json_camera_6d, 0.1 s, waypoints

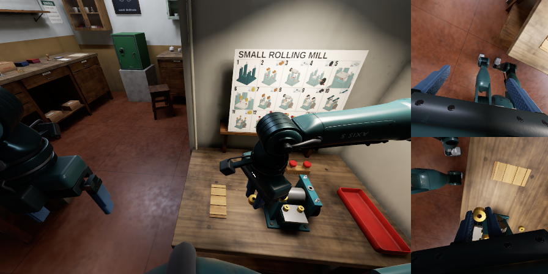R 125 159 397, 0 79 61, -34 -58 74, 23. L -251 140 294, 0 79 61, 99 -8 9, 110. Base. Camera 562, 0 -79 -61
{"right": {"position": [0.125, 0.159, 0.397], "rotation": [-0.940, 0.207, -0.273, -0.342, -0.578, 0.741], "gripper": 0.023}, "left": {"position": [-0.251, 0.140, 0.294], "rotation": [-0.120, -0.606, 0.786, 0.993, -0.077, 0.092], "gripper": 0.110}, "base": [0.000, 0.000, 0.000]}

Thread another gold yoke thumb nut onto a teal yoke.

{"right": {"position": [0.183, 0.145, 0.395], "rotation": [-0.578, 0.500, -0.645, -0.816, -0.350, 0.460], "gripper": 0.000}, "left": {"position": [-0.250, 0.141, 0.294], "rotation": [-0.120, -0.611, 0.782, 0.993, -0.073, 0.095], "gripper": 0.110}, "base": [0.000, 0.000, 0.000]}
